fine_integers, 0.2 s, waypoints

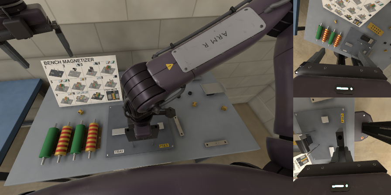R 296 -12 1056, 0 0 -100, -100 -1 0, 16. L 467 248 1292, 0 0 -100, 35 -94 0, 110. Base. Camera 128 -8 1511, 58 -7 -81, -12 -99 0
29599,-1225,105609,22268,-22140,-1,1586,46725,24828,129231,30901,5598,14,11000,0,0,0

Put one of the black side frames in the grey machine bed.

29401,-1202,105009,22079,-22321,20,47,46791,24823,129260,30955,5405,36,11000,17,3,0
